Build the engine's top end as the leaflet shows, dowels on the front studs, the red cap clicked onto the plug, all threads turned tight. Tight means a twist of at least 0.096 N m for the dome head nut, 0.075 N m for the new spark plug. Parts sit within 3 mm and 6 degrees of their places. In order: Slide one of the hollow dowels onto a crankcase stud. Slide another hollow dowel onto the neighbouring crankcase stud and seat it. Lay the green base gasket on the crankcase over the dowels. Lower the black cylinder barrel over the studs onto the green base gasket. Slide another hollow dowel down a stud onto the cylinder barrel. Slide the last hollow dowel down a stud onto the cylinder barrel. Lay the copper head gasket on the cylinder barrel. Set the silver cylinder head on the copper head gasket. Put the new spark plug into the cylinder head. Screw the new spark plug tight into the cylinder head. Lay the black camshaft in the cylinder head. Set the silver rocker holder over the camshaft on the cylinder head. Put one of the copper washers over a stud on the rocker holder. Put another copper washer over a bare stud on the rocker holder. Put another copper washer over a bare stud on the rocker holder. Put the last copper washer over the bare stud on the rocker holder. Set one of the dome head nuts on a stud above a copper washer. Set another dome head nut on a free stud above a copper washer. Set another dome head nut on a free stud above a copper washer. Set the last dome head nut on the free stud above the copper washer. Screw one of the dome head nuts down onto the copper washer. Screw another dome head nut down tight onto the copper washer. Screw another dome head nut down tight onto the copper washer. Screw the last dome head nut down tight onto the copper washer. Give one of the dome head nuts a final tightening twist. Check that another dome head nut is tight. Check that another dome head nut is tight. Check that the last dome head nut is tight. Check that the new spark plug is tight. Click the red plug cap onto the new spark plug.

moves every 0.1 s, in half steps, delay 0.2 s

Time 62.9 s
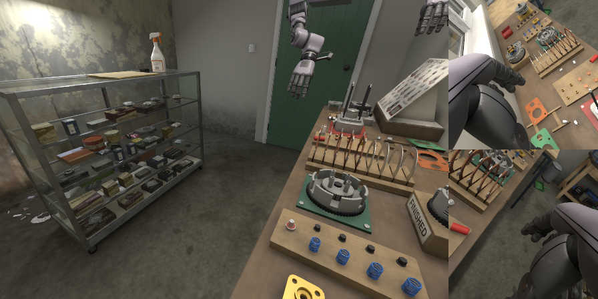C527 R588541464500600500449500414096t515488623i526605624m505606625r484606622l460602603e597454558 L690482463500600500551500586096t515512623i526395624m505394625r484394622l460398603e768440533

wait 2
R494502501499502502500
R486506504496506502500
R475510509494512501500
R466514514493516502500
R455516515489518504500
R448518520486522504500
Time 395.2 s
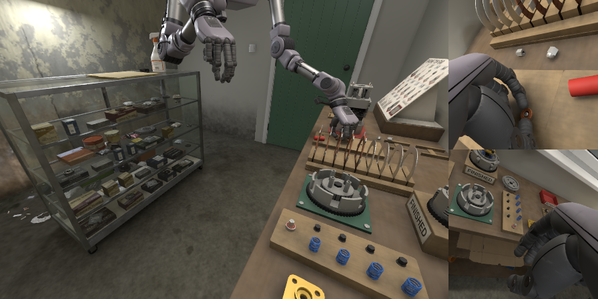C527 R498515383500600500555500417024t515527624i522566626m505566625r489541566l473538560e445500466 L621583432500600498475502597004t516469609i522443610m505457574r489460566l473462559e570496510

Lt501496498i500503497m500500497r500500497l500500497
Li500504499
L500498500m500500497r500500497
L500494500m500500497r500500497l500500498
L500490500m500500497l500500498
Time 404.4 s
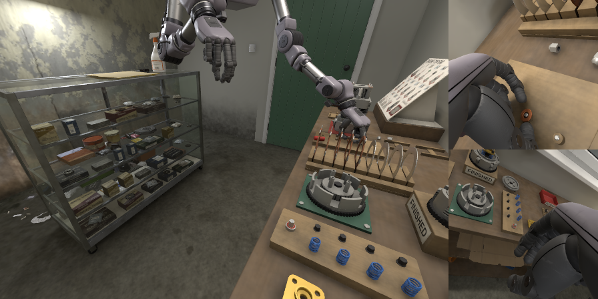C527 R498515383500600500555500417024t515527624i522566626m505566625r489541566l473538560e445500466 L631582426501600498451503587015t516475609i523433610m505456574r489460566l473462560e576490500

hold
Lt500501500i500502500
Lt500498500i500505500
hold
Lt500496500i500505500
Lt500496500i500505500
Li500505500
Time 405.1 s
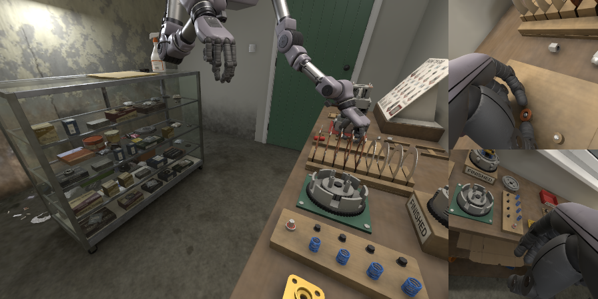C527 R498515383500600500555500417024t515527624i522566626m505566625r489541566l473538560e445500466 L630583427501600498451502587011t516473609i522438610m505456574r489460566l473462560e575490500

Lt500497500i500505500
Lt500497500i500505500
Lt500501500i500501500
Lt500498498i500502498m500500499r500500499l500500499
Lt501496497i500503497m500500497r500500497l500500497
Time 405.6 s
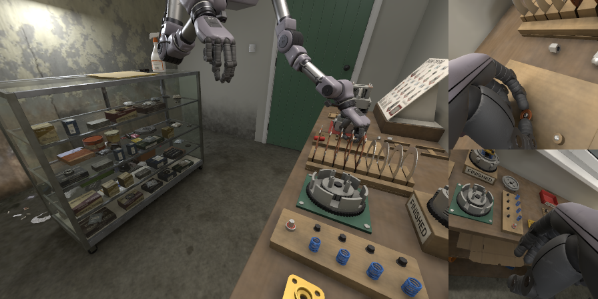C527 R498515383500600500555500417024t515527624i522566626m505566625r489541566l473538560e445500466 L630582426501600498451503587004t516469609i522444610m505456574r489460566l473462560e575490500

L500498500
L500492500t501495499i500504499m500500497r500500497
L500486500t500495499i499505498m500500497r500500497l500500498
L500484500m500500497l500500498
L500484500t501495498i500506497m500500497r500500497l500500498
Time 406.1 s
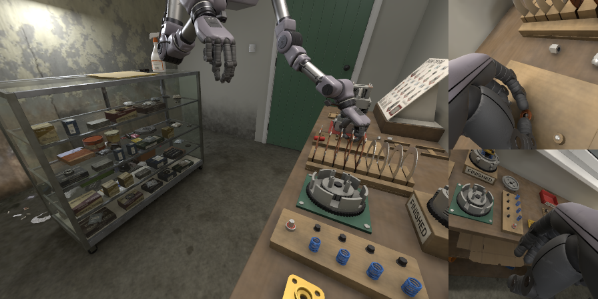C527 R498515383500600500555500417024t515527624i522566626m505566625r489541566l473538560e445500466 L630581427501600498451502587003t516468608i522444609m505456570r489460563l473462557e575491500

L500486500m500500497l500500498
Lt501494498m500500497r500499497l500499498
hold
L500500500m500500497r500499498l500499498
hold
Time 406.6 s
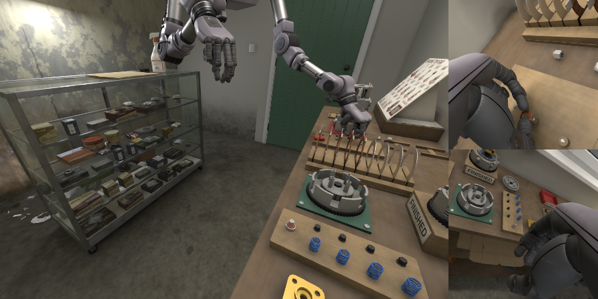C527 R498515383500600500555500417024t515527624i522566626m505566625r489541566l473538560e445500466 L630578427501600498451502587003t515468608i522445610m505456566r488459558l473462553e573493503

L502498501m500499498r500499499l500499498
L502490504
L504478508500498500500
L506460518500496500500
L508438525500496500500
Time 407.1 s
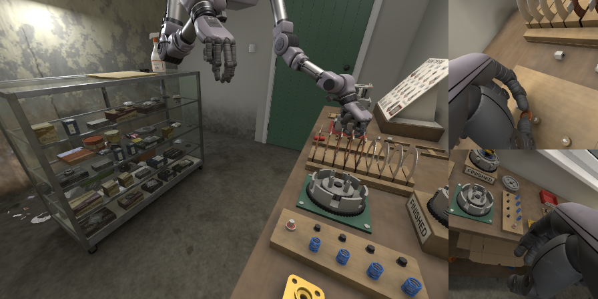C527 R498515383500600500555500417024t515527624i522566626m505566625r489541566l473538560e445500466 L631577427501600498451502587003t515468608i522445610m505455563r488458557l472460551e573493504

L511416534500494500500
L514400540500492500500
L516394544502492501500
L519388546502492501500
L519388549502492501500
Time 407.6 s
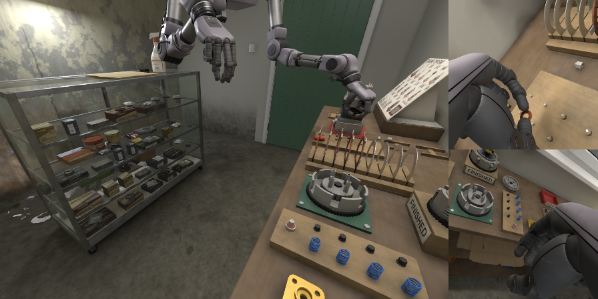C527 R498515383500600500555500417024t515527624i522566626m505566625r489541566l473538560e445500466 L633556436501600497446503584003t515468608i522445610m505455563r488458557l472460551e567498516

L520394555500490500500
L526418573500486500500
L530448589502484501500
L530474587502484501500
L526492573500486503500
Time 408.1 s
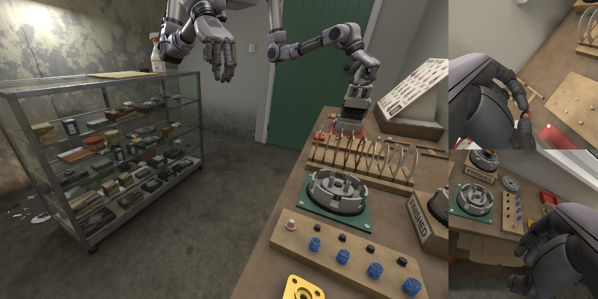C527 R498515383500600500555500417024t515527624i522566626m505566625r489541566l473538560e445500466 L640529455501600498437503577003t515468608i522445610m505455563r488458557l472460551e572501534

L518500548499492502500
L512500530500496500500
L504500514
L502500504
hold
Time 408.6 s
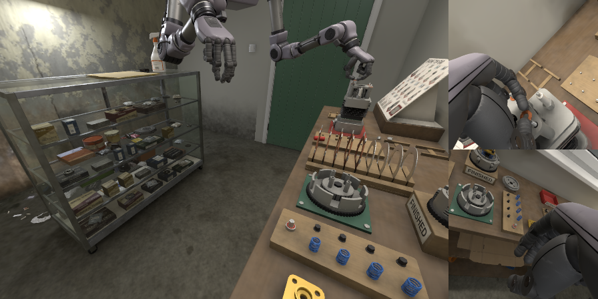C527 R498515383500600500555500417024t515527624i522566626m505566625r489541566l473538560e445500466 L644528467501600498431502572003t515468608i522445610m505455563r488458557l472460551e578499547

hold
L500506500501498498500
L500512500
L497516500
L499516502500498500500
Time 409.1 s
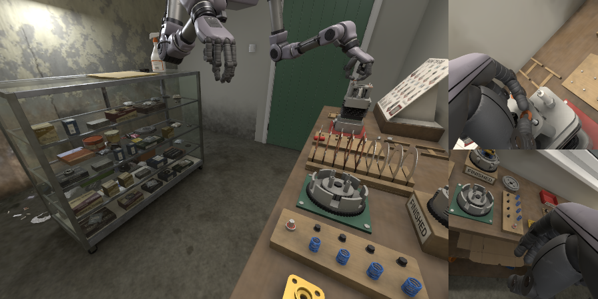C527 R498515383500600500555500417024t515527624i522566626m505566625r489541566l473538560e445500466 L644529467501600498431502572003t515468608i522445610m505455563r488458557l472460551e577499547

L500514500
L500512500
L500510500
L500510500
L500508500
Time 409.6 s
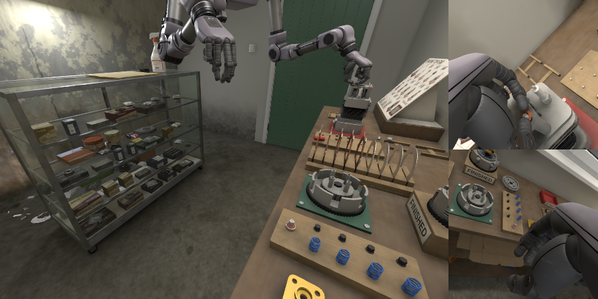C527 R498515383500600500555500417024t515527624i522566626m505566625r489541566l473538560e445500466 L644532467501600498430502571003t515468608i522445610m505455563r488458557l472460551e576500547

L500504500
L500502500
hold
hold
Lt501497499i500503498
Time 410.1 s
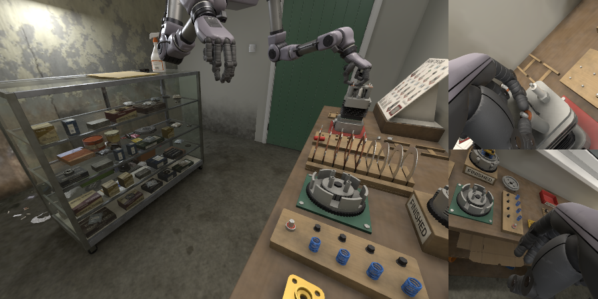C527 R498515383500600500555500417024t515527624i522566626m505566625r489541566l473538560e445500466 L644534467501600498430502571003t515468608i522445610m505455563r488458557l472460551e575500547

Lt500500501i500501500
Lt500501500i500499500
hold
Lt500502500i500498500
Lt500503500i500498500
Lt500507500i501494500m500500501
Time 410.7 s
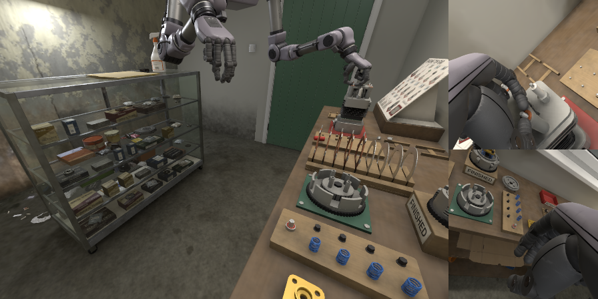C527 R498515383500600500555500417024t515527624i522566626m505566625r489541566l473538560e445500466 L644534467501600498430502571004t515469608i522444610m505455563r488458557l472460551e575500547

Lt500509501i501489500m500501505r500501504l500501504
Li501489500m500502507r500501505l501502505
Lt500501501i501492500m500502507r500501505l501502506
L500498500t500497500m500500506r500501505l500501505
L500492500t500495500i500499500m500499504r500501504
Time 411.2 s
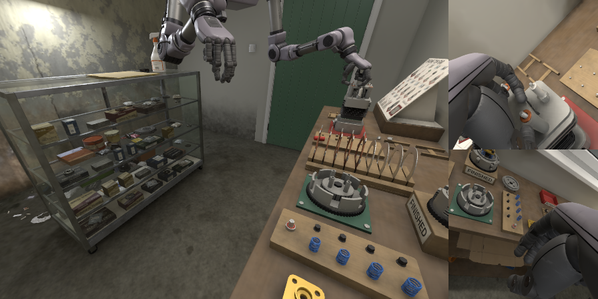C527 R498515383500600500555500417024t515527624i522566626m505566625r489541566l473538560e445500466 L644534467501600498430502571018t515478609i523432609m505457569r488459561l473462556e575500547

L500478500i500503500m500499503r500501503
L501464498i500504500r500500502l500500501
L501464498499494502500
L498474499495486503500
L496484499493482505500
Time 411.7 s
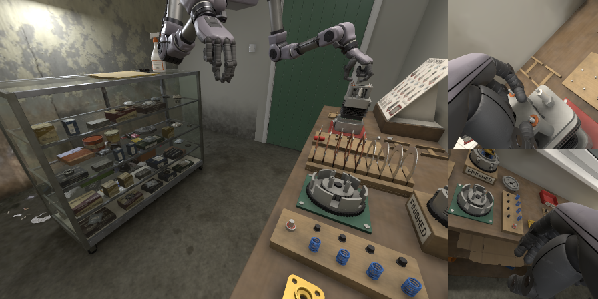C527 R498515383500600500555500417024t515527624i522566626m505566625r489541566l473538560e445500466 L644528467501600498429503571013t515473609i523433609m505456574r489460566l473463559e576499547

L496492499495480506500
L500496497496484505500
L498498499499490502500
L500498500499494502500
hold
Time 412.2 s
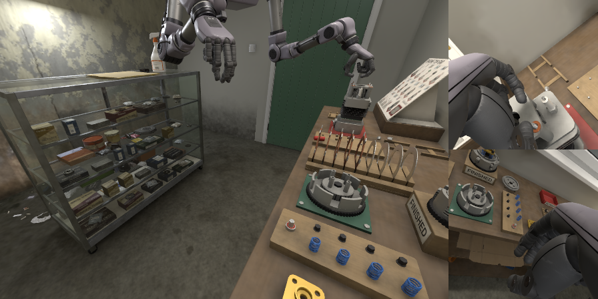C527 R498515383500600500555500417024t515527624i522566626m505566625r489541566l473538560e445500466 L643525467498600493419502558012t515473609i523434609m505456574r489460566l473463559e575500545

L500500500
hold
hold
hold
B500501499
B500501491
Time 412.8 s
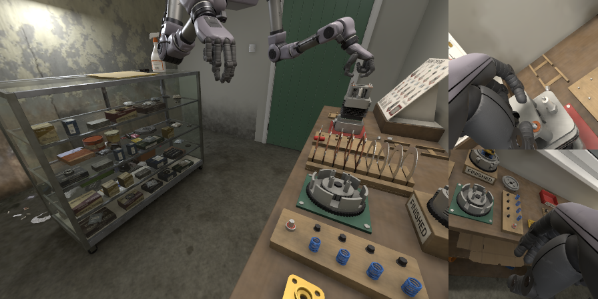C527 R498515383500600500555500417024t515527624i522566626m505566625r489541566l473538560e445500466 L643525467498600493418502558012t515473609i523434609m505456574r489460566l473463559e575500545

B500500477
B500500461
B500500448
B500500438
B500500432
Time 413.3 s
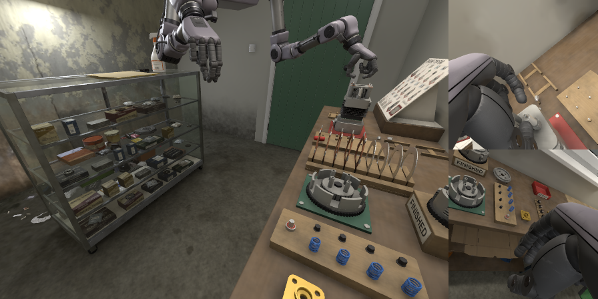C527 R484515385500600500546500411024t515527624i522566626m505566625r489541566l473538560e440500473 L637525452497600493425502566012t515473609i523434609m505456574r489460566l473463559e578500537

B500500431
B500500433
B500500441
B500500451
B500500467
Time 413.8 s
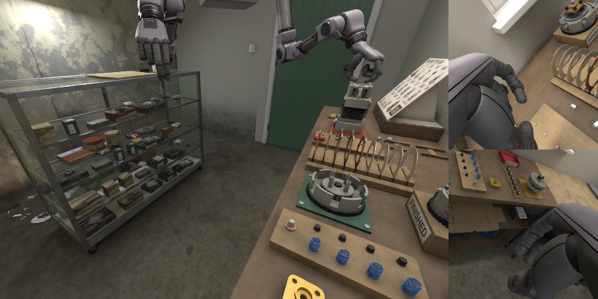C527 R451515394500600500523500403024t515527624i522566626m505566625r489541566l473538560e431500490 L617525421495600494444502583012t515473609i523434609m505456574r489460566l473463559e580500518

B500501483
hold
hold
hold
hold
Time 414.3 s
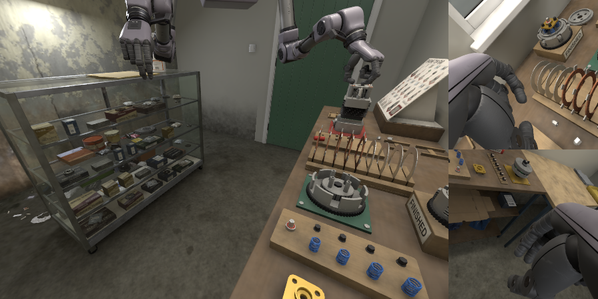C527 R444515398500600500516500401024t515527624i522566626m505566625r489541566l473538560e430500495 L611525414495600494449502586012t515473609i523434609m505456574r489460566l473463559e581500513

hold
L500510500500498500500t500501499i500499500
L498522499499494502500
L496544499499488504500t500501500
L496562499496482505500
L494586498496476507500
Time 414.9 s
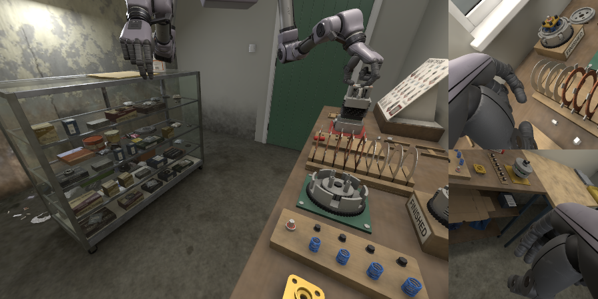C527 R444515397500600500517500401024t515527624i522566626m505566625r489541566l473538560e430500495 L611528414494600494446502584013t515473608i523433609m505456574r489460566l473463559e578501514

L492600498495472509500
L493610496493470511500
L493616496493468511500
L492612498495468509500
L490606497495470509500
